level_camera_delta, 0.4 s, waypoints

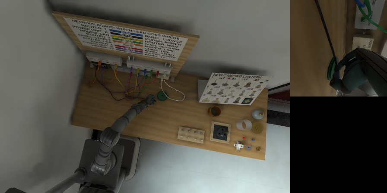R 90 1319 224, 69 72 -12, 17 0 99, 2, tips 14 27 90, 16 47 92, 5 37 54. Base. Camera 1356, 1 98 19, 100 -1 0

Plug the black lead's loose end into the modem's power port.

R413444445500501500498t501506497i501494496m500501499 B500500500
